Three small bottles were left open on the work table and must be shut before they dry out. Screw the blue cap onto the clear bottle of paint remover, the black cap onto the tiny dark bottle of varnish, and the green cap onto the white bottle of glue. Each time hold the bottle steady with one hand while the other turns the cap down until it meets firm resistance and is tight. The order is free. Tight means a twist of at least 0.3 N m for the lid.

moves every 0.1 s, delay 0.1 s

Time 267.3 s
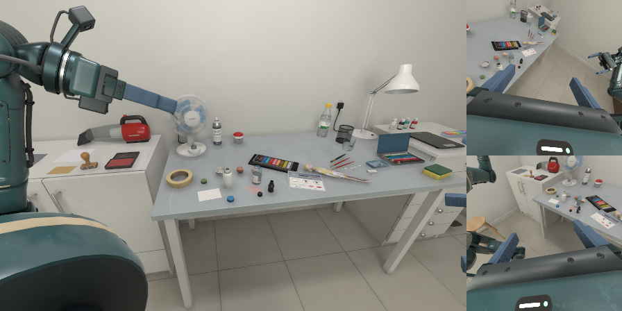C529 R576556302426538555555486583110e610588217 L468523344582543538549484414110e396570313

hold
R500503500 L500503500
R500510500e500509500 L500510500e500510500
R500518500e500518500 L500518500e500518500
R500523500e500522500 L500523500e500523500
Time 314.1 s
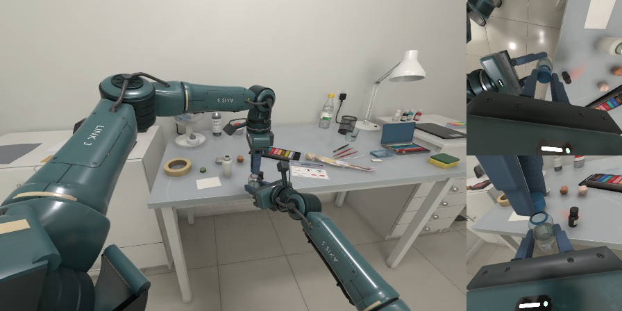C529 R513599383454534582587500549039e560586266 L514585381500600500491500600026e451523343

L500507500
L500509500
L500506500
hold
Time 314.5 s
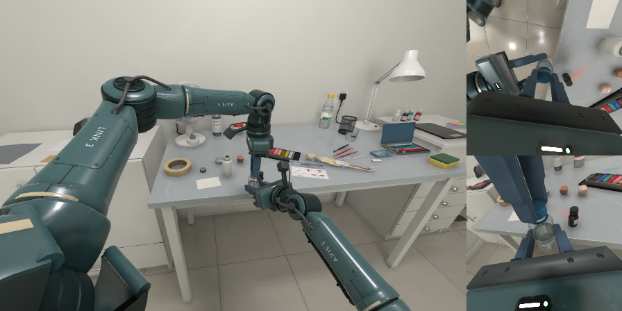C529 R513599383454534582587500549039e560586266 L514588381500600500491500600026e450524343

hold
L500501500500521500500
L500501500500542500500
L500501500500550500500
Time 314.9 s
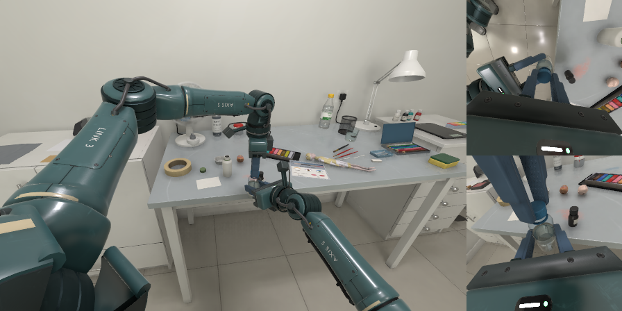C529 R513599383454534582587500549039e560586266 L514588381500600500522500598026e450525344

L500501499500551500500
L500501499499551500500
L500501499499551500500
L500501500499551500500e499503500
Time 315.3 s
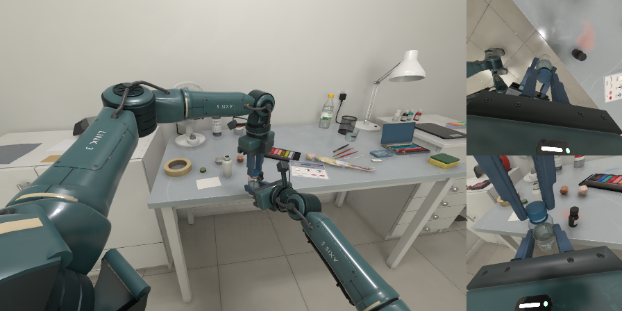C529 R513599383454534582587500549039e560586266 L514588381500600500583500555026e450527344

L500501500499550500500
L500501499500551500500
L500501499500550500500
L499501499499550500500
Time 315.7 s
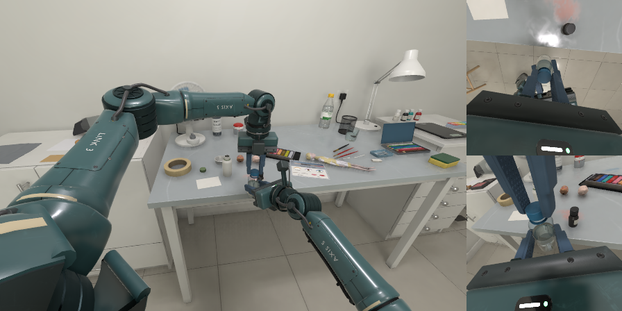C529 R513599383454534582587500549039e560586266 L514588381500600501599501483026e449528344

L499501500499550500500e499501500
L499501500499551500500
L500500499499550500500
L500501499499551500500
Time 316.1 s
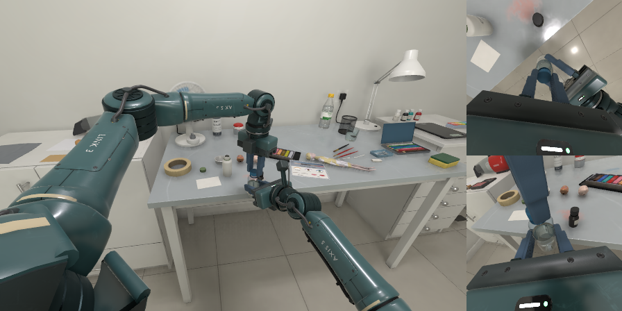C529 R513598383454534582587500549039e560586266 L514588381500600500560500420026e449529345

L500500500499551500500
L499500500499551500500
L499500500499550500500e499501500
L499500500499550500500
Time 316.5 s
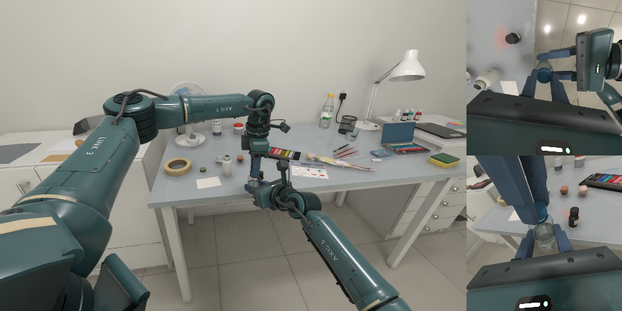C529 R513598383454534582587500549039e560586266 L514588381500600500488500401026e449531345

L499500500500550500500
L499500500499550500500
L499500500499549500500
L500500500500545500500
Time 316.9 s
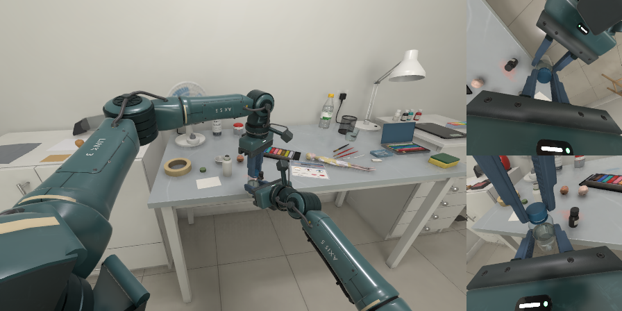C529 R513598383454534582587500549039e560586266 L514588381500600500423500436026e448532345

L499500500500540500500e500498500
L499500500499537501500
L499500500499537501500
L500500500500538500500
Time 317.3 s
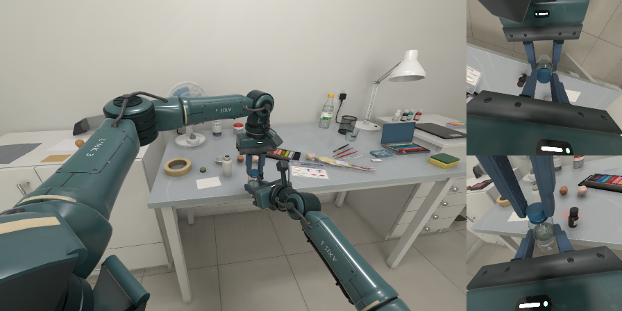C529 R513599383455534583588500548039e559586266 L514588381500600500401500488027e449532345

L500499500500536500500
L499499500500523501500
L499500500500510501500
hold
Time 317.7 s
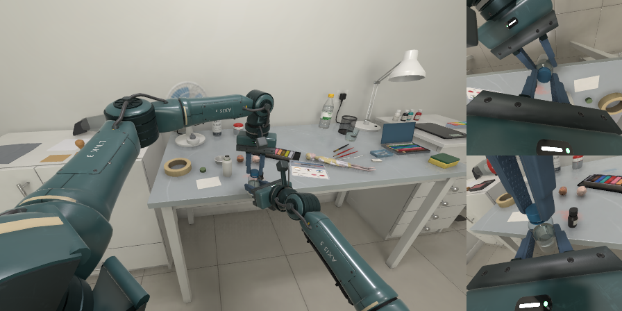C529 R513598383455533583588500548038e559586266 L514588381501600500402501521027e448533345

hold
R500500499500498500520
hold
hold
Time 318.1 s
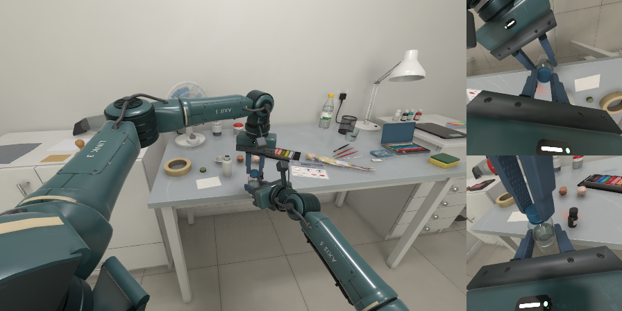C529 R513598383455533583588500548050e559586266 L514588381500600500403500523026e448533345

L501499499
hold
hold
hold
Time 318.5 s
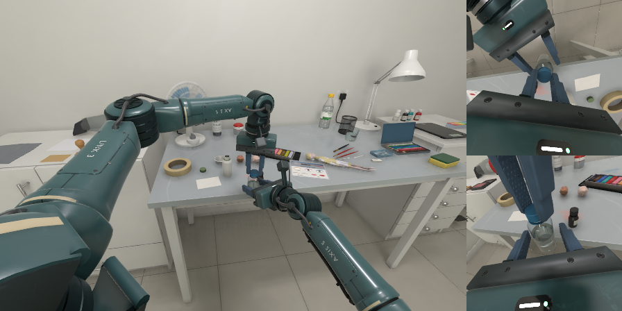C529 R513599383454533582587500549058e560586266 L514588381500600500403500523026e449533345

L492494516500489500500
L485489532500479500500
L488492541500475499500
L494496543500474500500
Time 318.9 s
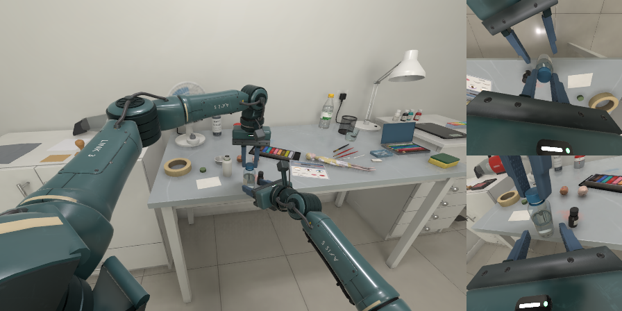C529 R513599383454534582587500549058e560586266 L510585393501600499400501497026e452533345

L498503541500476501500
R500500500 L500511534501481500500
L501519524501486500500
L500521511
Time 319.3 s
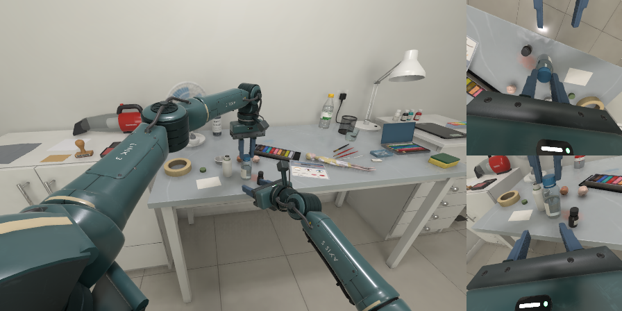C529 R513599383454534582587500549058e560586266 L509589407500600499405500468026e468537345

L501516503
L500507500
hold
L500501500
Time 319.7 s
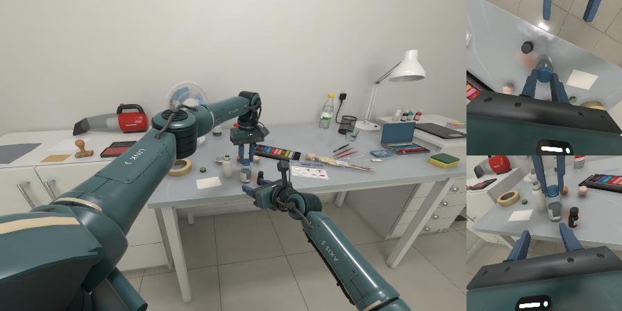C529 R513598383454533582587500549058e560586266 L509593408500600500406500467026e468539345

hold
L500501500500500500520
hold
hold
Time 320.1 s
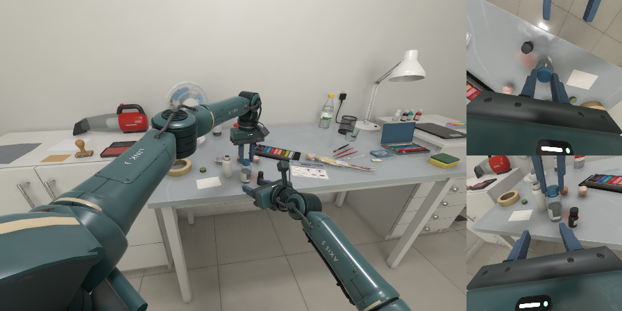C529 R513599383454534582587500549058e560586266 L509593408500600500406500467037e468539345

hold
hold
hold
hold
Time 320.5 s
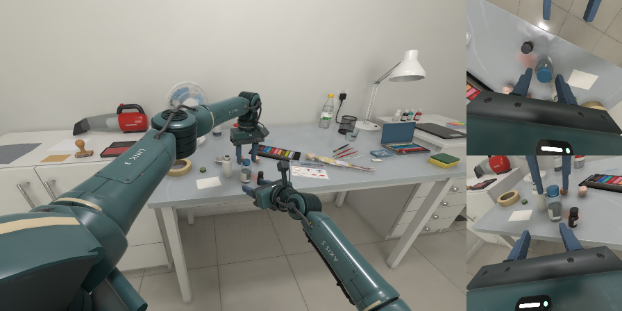C529 R513599383454534582587500549058e560586266 L509593408500600500406500467046e468539345

hold
R500500500500500500511 L500490502506480496500
L499481504511459492500
L494480503512452488500
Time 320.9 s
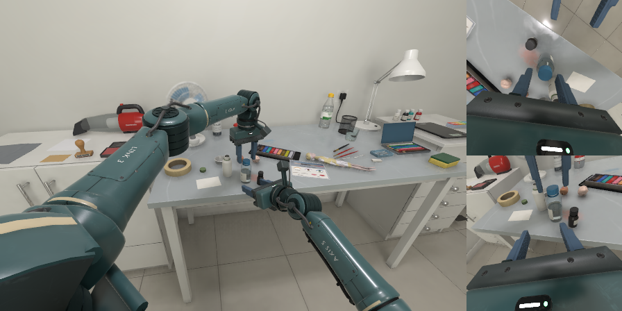C529 R513599383454534582587500549069e560586266 L509589409505599509420509441046e459536346

L491486502511453486500e454488498
L485490501509453483500
L483492500508454480500
L481494500507454478500
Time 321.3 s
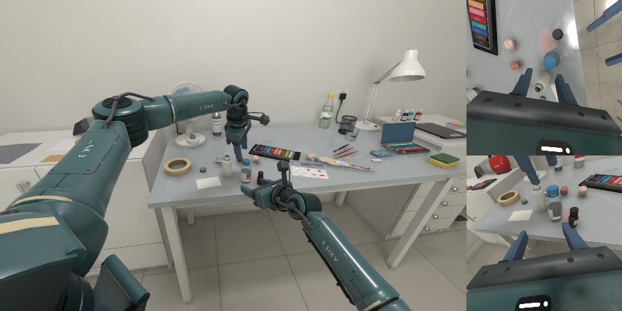C529 R513598383454533582587500549069e560586266 L503584409515594531482533408046e438533344

L479495500505456476500
L479496500504458473500
L479496500503459471500
L479497500502460469500
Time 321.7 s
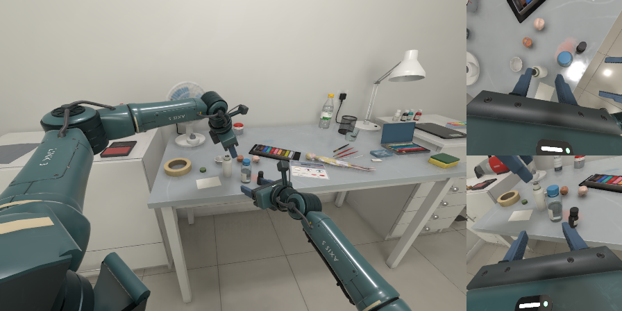C529 R513598383454534582587500549069e560586266 L494582409525583550553531421046e420537338

L480499502501462468500
L487505507500471473500
L495511511500481481500
L499509509500491490500
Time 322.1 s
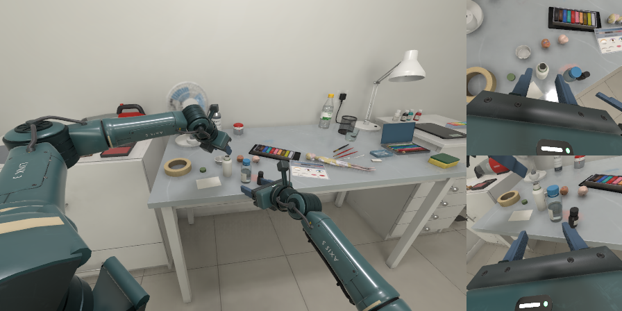C529 R513598383454534582587500549069e560586266 L488584412530571563589503454046e411541333

L499503503500497497500
hold
hold
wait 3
L505510508e508498505
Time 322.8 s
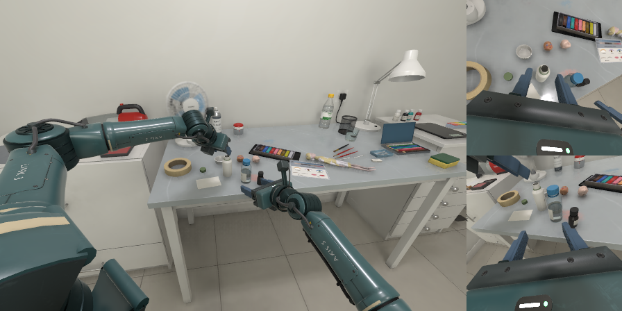C529 R513598383454534582587500549069e560586266 L488585412531571564590500456046e411542333

L509519515500500500495e516497510
L509520516e516500510
L507515512500500500493
L505510508
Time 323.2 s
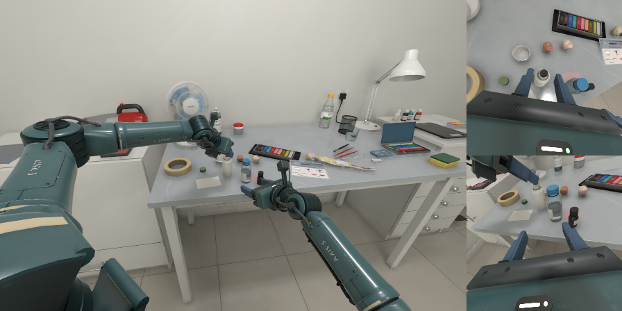C529 R513599383454534582587500549069e560586266 L491592418530571564590500457039e417542337

L503506505500500500461
L501503502
L500501501
hold
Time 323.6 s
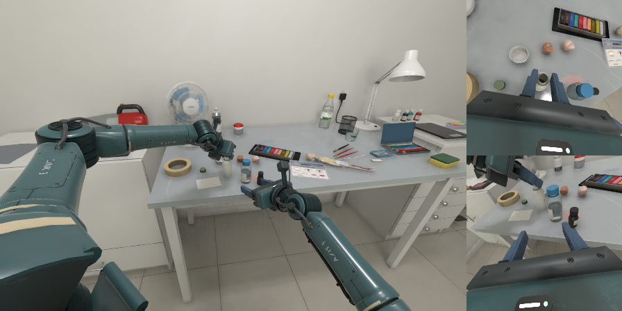C529 R513599383454534582587500549069e560586266 L492594420530571564590500456020e419542338

hold
hold
L501485491500505500500
L504472480500512500500
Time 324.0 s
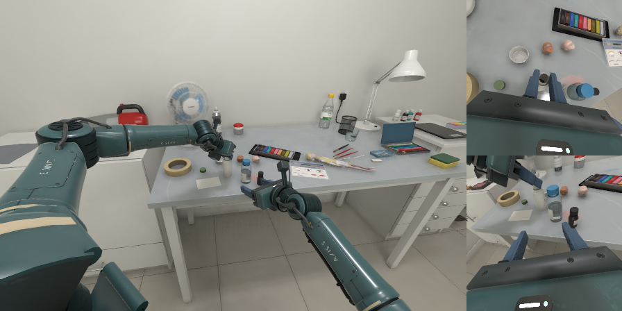C529 R513599383454534582587500549069e560586266 L492592418532571563589501454019e417542337

L509476463500522500500
L516491450500531500500
L529499448500533500500
L539502453500529500500
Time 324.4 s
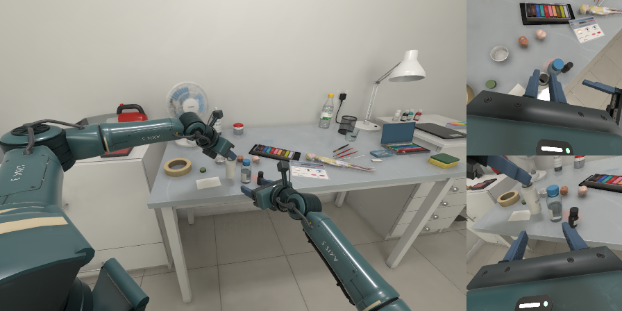C529 R513599383454534582587500549069e560586266 L500586400554571546564501423019e409542332

L539503460500521500500
L531503468499512500500e510495506
L522503474499506500500e506496504
L515502479500502500500
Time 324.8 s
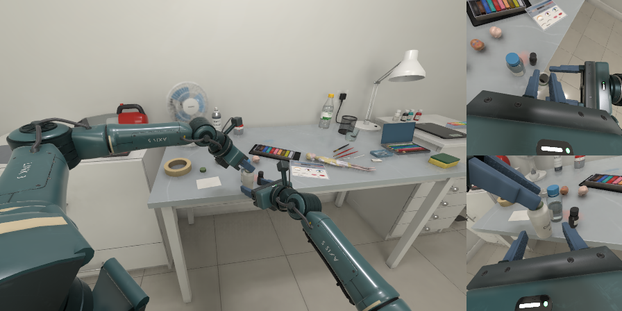C529 R513598383454534582587500549069e560586266 L514587385563571532546500411019e412541334

L507502488
hold
hold
hold
hold
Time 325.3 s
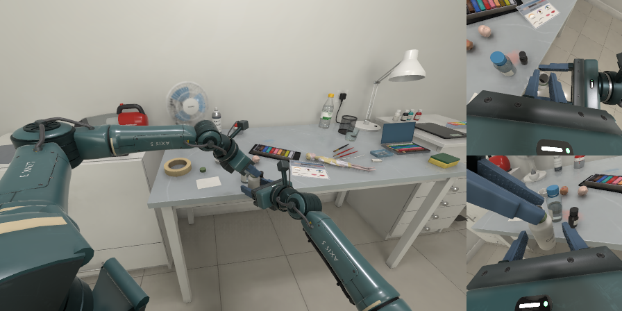C529 R513598383454534582587500549069e560586266 L516587382563571532545500411019e413541334

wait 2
R499499499500500500480
R499499499500500500460
R499500500500500500460
R499500501500500500467
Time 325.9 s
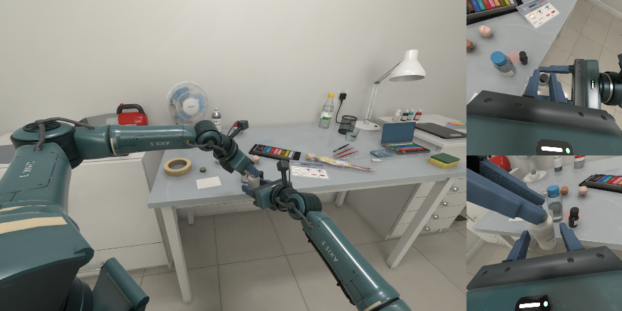C529 R513598383454534582587500549051e560586266 L516587382563571532545500411019e413541334

hold
hold
hold
R500500500 L501500500500500500520
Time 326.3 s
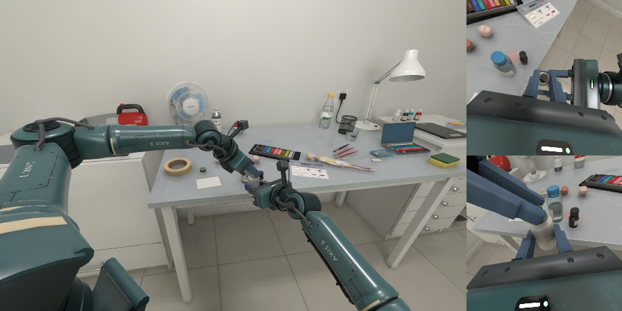C529 R513598383454534582587500549037e560586266 L515587382563571532546500411019e413541334

hold
hold
L500500500
hold
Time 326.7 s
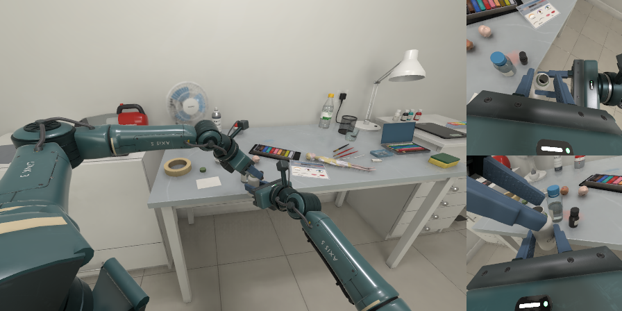C529 R513598383454534582587500549036e560586266 L516587382563571532546500411039e413541334

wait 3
L489485495
L476471493500497501500
L464476505497488504500
L459492522494478509504
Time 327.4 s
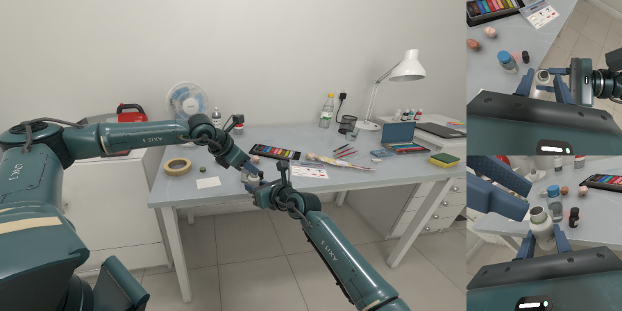C529 R513598383454533582587500549036e560586266 L509580380561572535549501413039e407541330

L459508534491471511500
L462517540489467511506
L463523542487465510500e523490515
L461524543485464509500
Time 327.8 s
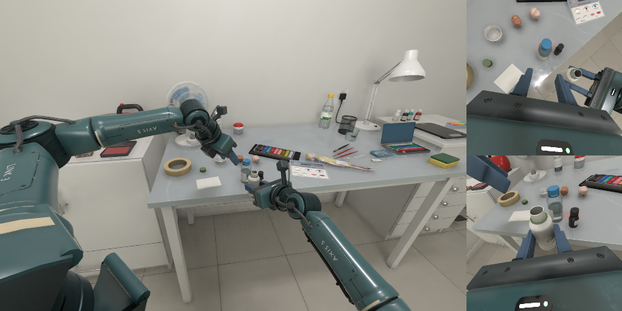C529 R513598383454534582587500549036e560586266 L492584395531585543581499442045e412538333

L460523543484463507500
L462525541483463505504
L469522534485469503500
L474519529488474501500
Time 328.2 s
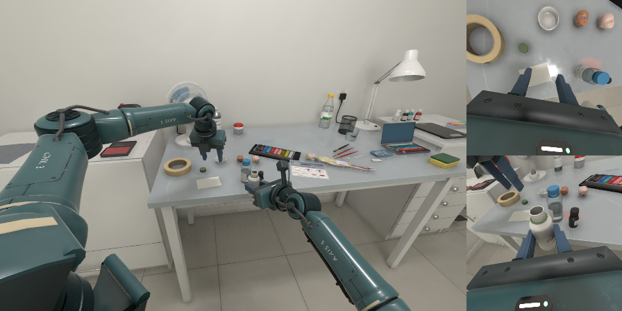C529 R513598383454534582587500549036e560586266 L475594413502596528600500493049e427538341

L479519524490478500500
L485525519493484499500
L492526513496491499500
L496516507499496500500
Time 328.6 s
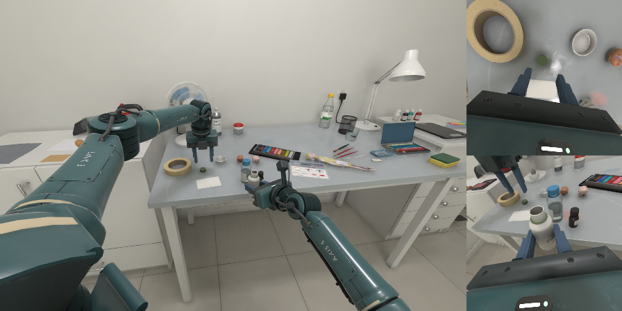C529 R513598383454534582587500549036e560586266 L466604423497599515598500521049e442543345

L499504502500499500500
hold
hold
hold
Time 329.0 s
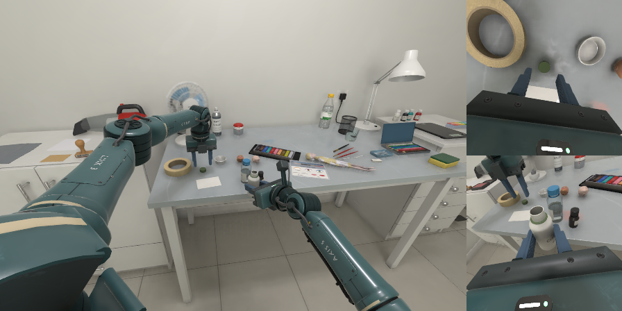C529 R513598383454534582587500549036e560586266 L466606424496599514597500523049e443544346

L500500500
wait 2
L499509503
L497517506500500500496
L498519505
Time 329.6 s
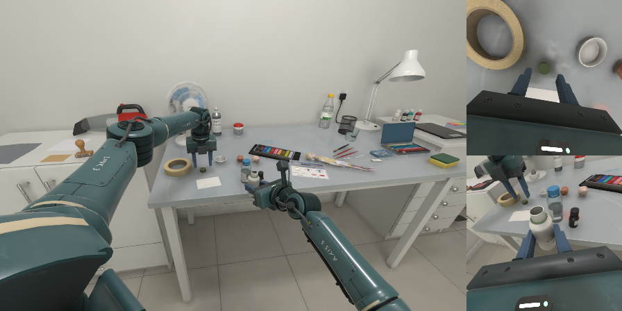C529 R513598383454534582587500549036e560586266 L465610425496599514597500523049e446546346

L499515503500500500493
L500509501
L500505501500500500473
L500502501
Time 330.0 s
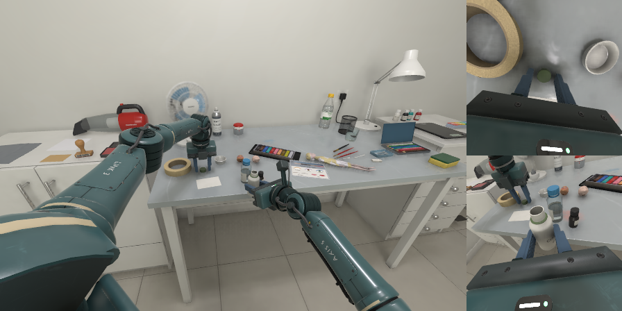C529 R513598383454534582587500549036e560586266 L465614426496599514597500524034e449549346

L500502500
hold
hold
L500481500500491500500
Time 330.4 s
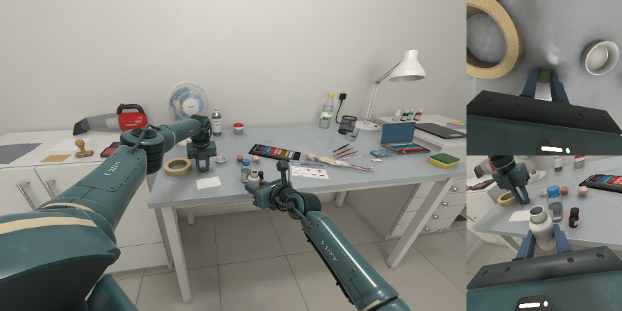C529 R513598383454534582587500549036e560586266 L465614426496599514597500524025e449549346

L499459500500482500500
L499444499500478500500
L501442496500475501500
L512448487500472501500
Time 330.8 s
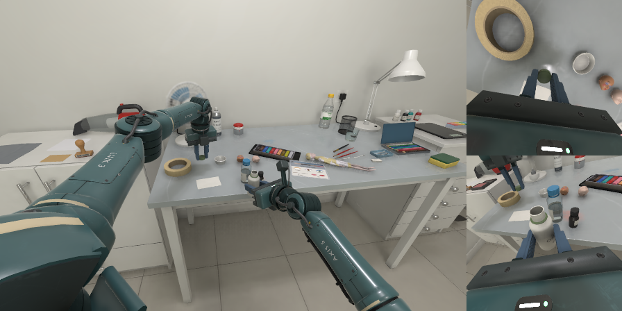C529 R513598383454534582587500549036e560586266 L465593426492599513585500553025e450539346

L525459476500470501500
L535475467500471501500
L541487461499472500500e494486497
L545493458499473500500e500488497
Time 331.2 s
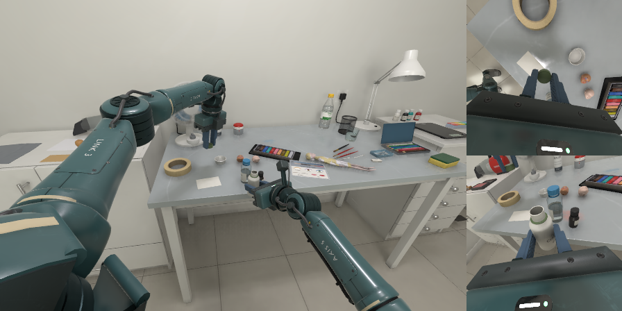C529 R513598383454534582587500549036e560586266 L479581412487599508554500584025e446531345

L545495458500474500500
L547495457500474500500
L547494458500474499500
L545495459500475499500
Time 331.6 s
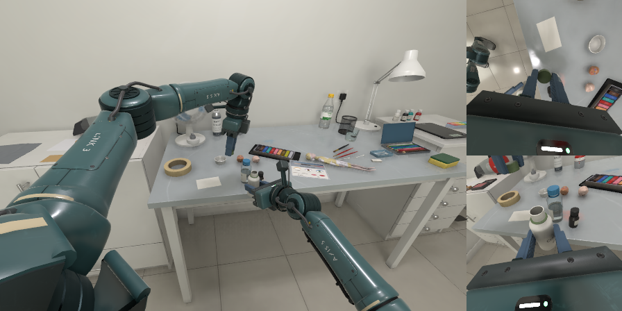C529 R513598383454534582587500549036e560586266 L499578394485599503518500598025e450527344

L542497462499476500500
L530504472499482500500
L518511483500489500500
L508510492500495499500
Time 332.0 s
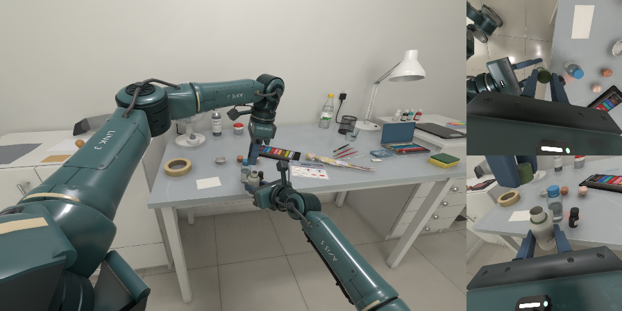C529 R513598383454534582587500549036e560586266 L513579381485599499491500600025e457527344

L503504498
hold
hold
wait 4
L500506501
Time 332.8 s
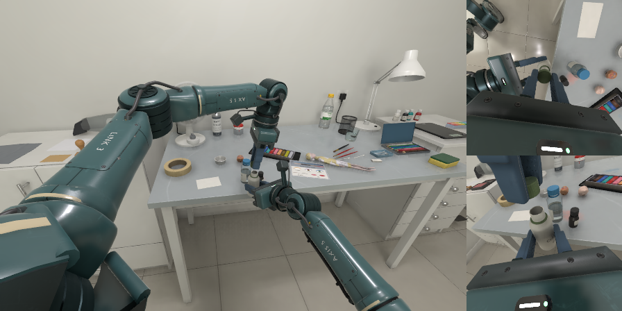C529 R513598383454534582587500549036e560586266 L514580381485599498490500600025e457527344

L500511502
L500512502
L501509501
L500506500
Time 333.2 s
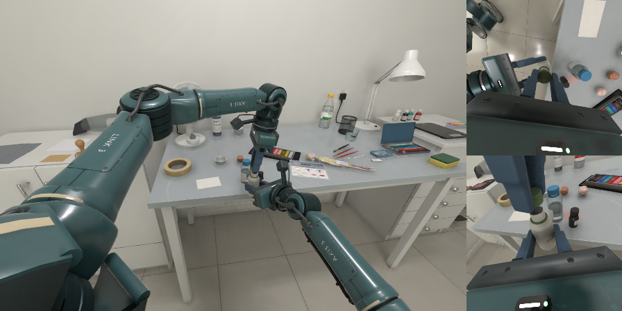C529 R513598383454534582587500549036e560586266 L514585381485599498490500600025e457529345

L500505500
L500507500
L500509500
L500507500
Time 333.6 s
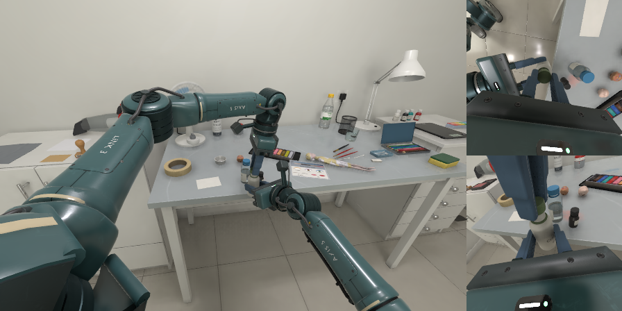C529 R513599383454534582587500549036e559586266 L514587382486599499490500600025e457530345

hold
hold
L500498499
L500494499
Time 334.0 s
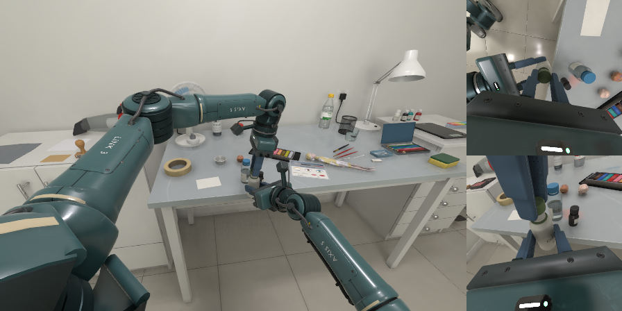C529 R513599383454534582587500549036e559586266 L514587382486599498490500600025e457530345

L501496499
L501500500
L500506500e501499500
L500509500
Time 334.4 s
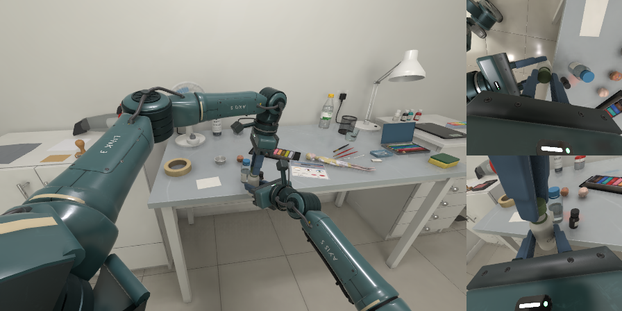C529 R513598383454533582587500549036e559586266 L514586381485599498490500600025e457530345

L501506500
hold
hold
L499502500500521500500
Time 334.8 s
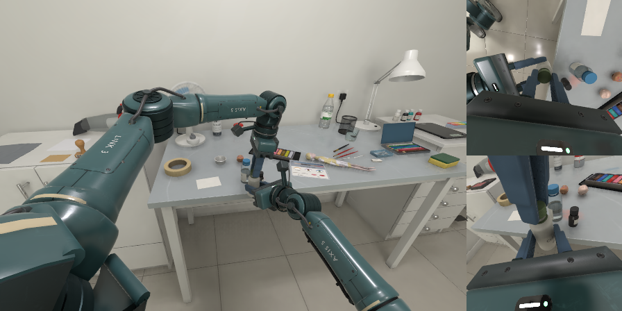C529 R513599383454534582587500549036e560586266 L514588381485599499490500600025e457530345

L500502500499542500500
L500502500499550500500
L500502501500550500500
L500502501500550500500
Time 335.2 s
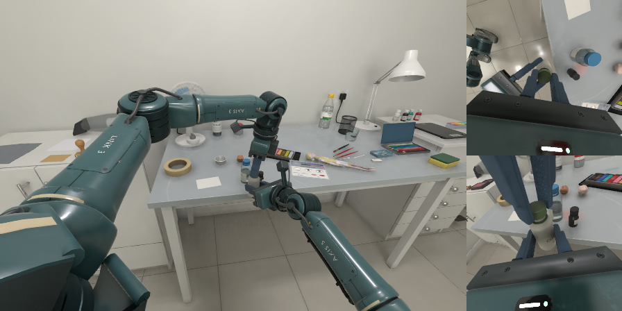C529 R513599383454534582587500549036e559586266 L514588381487599507547500588025e453530345

L500502501500551500500
L500502501500552500500e485500499
L500502501500551500500
L501502501500551500500
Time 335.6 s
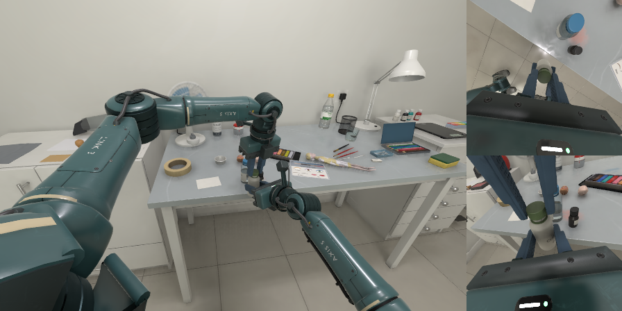C529 R513599383454534582587500549036e559586266 L514588382495599514595501531025e447530345

L501502500500551500500
L501502500500552499500
L501502500500551499500
L501502500500551499500
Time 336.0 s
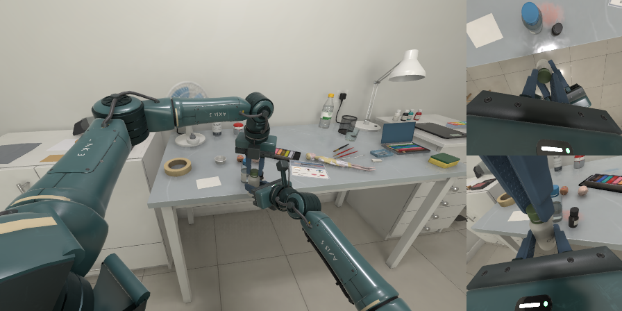C529 R513598383454534582587499549036e560586266 L514588382506599513590501457025e442533344

L501502500500551499500e494504500
L501502500500551499500
L501502500500551500500
L501502500499552500500
